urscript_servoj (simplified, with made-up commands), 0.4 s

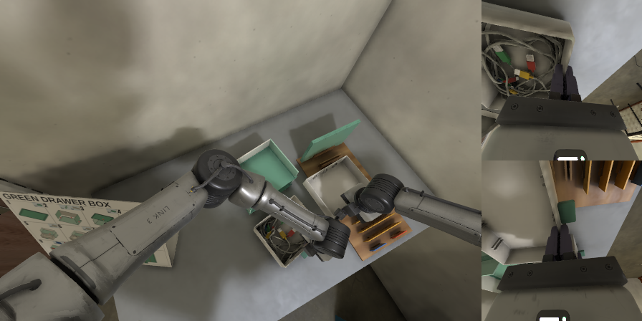R joints 82 46 -122 103 74 -55 -74, 457 -266 124, 0 0 -100, -68 -73 0, 2. L joints 62 -13 -112 76 66 -70 64, 328 -182 72, 0 0 -100, -58 -82 1, 3. Torso joints 589. Base. Head 17 66. Camera 217 18 815, 39 12 -91, 30 -95 0
right: servoj([1.4329, 0.8031, -2.1356, 1.7935, 1.2890, -0.9574, -1.2867])
right: rq_move(249)
left: servoj([1.0774, -0.2297, -1.9625, 1.3327, 1.1444, -1.2216, 1.1158])
left: rq_move(248)
set_torso([0.589])
set_base([0.000, 0.000, 0.0000])
set_head([0.3016, 1.1489])

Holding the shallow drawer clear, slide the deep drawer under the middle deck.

right: servoj([1.4533, 0.7722, -2.1010, 1.6042, 1.4466, -0.9641, -1.5824])
right: rq_move(254)
left: servoj([1.0926, -0.2188, -1.9394, 1.2375, 1.1802, -1.2020, 1.0079])
left: rq_move(254)
set_base([0.000, 0.000, 0.0006])
